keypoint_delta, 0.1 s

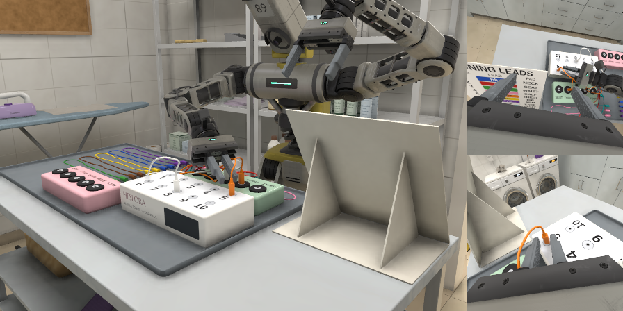R -19 278 859, 37 45 -81, -91 0 -41, 21. L 157 49 862, -48 79 -39, -64 0 77, 110. Base. Camera 388, 0 26 97, 100 2 0

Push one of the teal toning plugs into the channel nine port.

R489482528494504500502504504 L500500500 B500500500
